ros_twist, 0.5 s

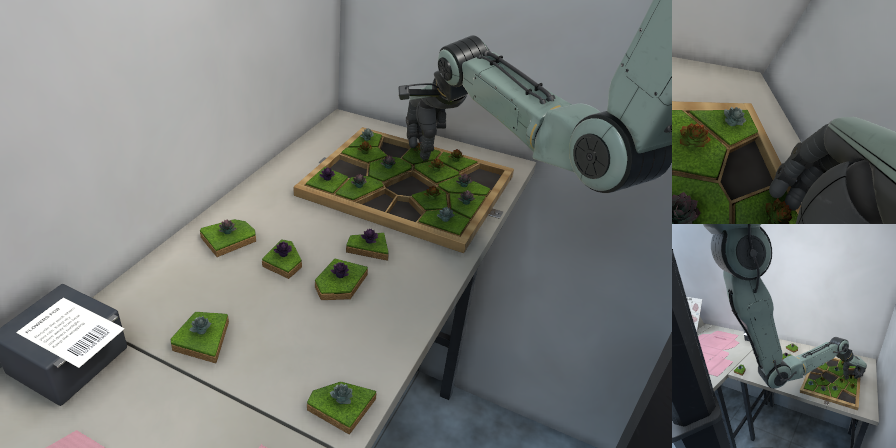R 617 -2 45, 0 0 -100, 96 -28 0, 30, tips 19 32 149, 31 81 150, 9 81 150, -13 51 70. Base. Camera -337 622 671, 73 -33 -59, -40 -92 2

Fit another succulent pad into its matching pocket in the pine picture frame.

twist: {linear: {x: 0.000, y: 0.000, z: 0.000}, angular: {x: 0.00, y: 0.00, z: 0.00}}
gripper: {position: 0.040}
thumb: {thumb_x: 0.002, thumb_y: -0.007, thumb_z: 0.000}
index: {index_x: 0.000, index_y: 0.004, index_z: 0.000}
middle: {middle_x: 0.000, middle_y: 0.006, middle_z: 0.000}
ring: {ring_x: 0.000, ring_y: -0.005, ring_z: 0.018}
cmd_vel: {linear: {x: 0.000, y: 0.000}, angular: {z: 0.000}}
